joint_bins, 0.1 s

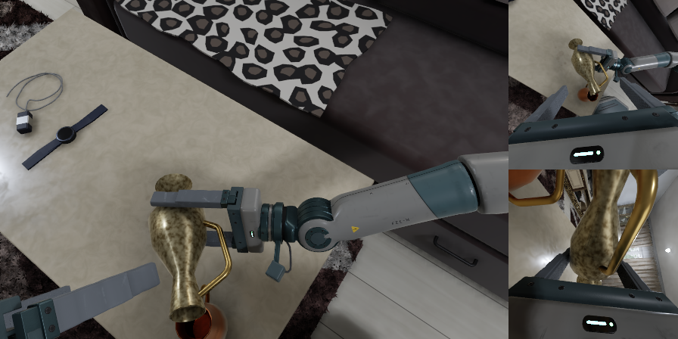R joints 71 0 -110 82 -67 -21 -110, 573 354 627, 24 97 -10, 30 2 95, 100. L joints 11 66 26 130 103 -98 45, 435 393 808, 35 -47 -81, -5 -87 48, 128. Torso joints 425. Camera 349 226 1206, 45 -6 -89, -17 -99 -2

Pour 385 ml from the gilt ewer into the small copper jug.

128 128 128 128 127 128 128 178 128 128 128 128 128 128 128 255 128
